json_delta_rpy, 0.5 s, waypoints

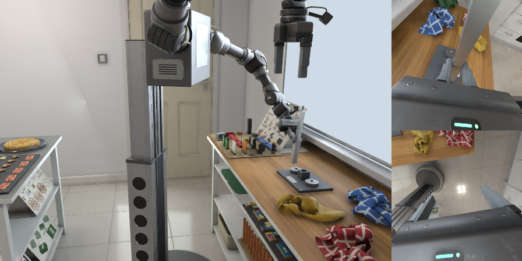R 460 -420 558, 0 0 -100, 48 -88 0, 110. L 546 236 183, 34 -77 -54, -89 -45 8, 24. Base. Camera 420 -1325 629, -22 94 -26, 97 23 0

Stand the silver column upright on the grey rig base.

{"right": {"position": {"x": -0.4, "y": -0.1, "z": 0.0}}, "left": {"position": {"x": 30.8, "y": -30.4, "z": 3.4}, "rotation": {"roll": 1.1, "pitch": -4.8, "yaw": -3.0}, "grip": 0.00}}
